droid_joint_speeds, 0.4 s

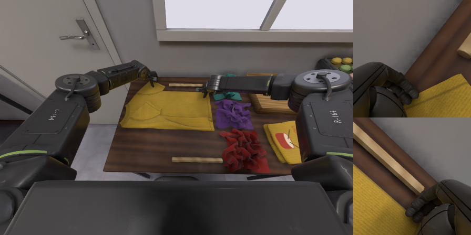R joints 86 34 -115 85 -135 46 -99, 628 -167 775, 3 0 -100, 100 -3 3, 28, tips 13 19 104, 17 60 105, 3 60 105, -11 60 102, -23 62 92. L joints 80 19 -107 46 84 -31 19, 718 145 776, 3 -1 -100, -96 29 -3, 30, tips 13 -18 104, 18 -61 105, 4 -61 105, -10 -62 102, -23 -63 92. Torso joints 656. Base. Head 0 58. Camera 124 0 1311, 53 0 -85, 0 -100 0

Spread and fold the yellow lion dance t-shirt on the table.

[-0.01, -0.01, 0.00, -0.02, 0.00, 0.00, 0.00, 0.65, 0.000, 0.000, 0.000, 0.000, 0.000, 0.000, 0.000, 0.000, 0.000, 0.000, 0.000, 0.000, 0.000, 0.000, 0.000, -0.02, -0.02, 0.01, -0.04, 0.01, 0.00, -0.03, 0.63, 0.000, 0.000, 0.000, 0.000, 0.000, 0.000, 0.000, 0.000, 0.000, 0.000, 0.000, 0.000, 0.000, 0.000, 0.000, 0.000, 0.000, 0.000, 0.000, 0.00, 0.00]
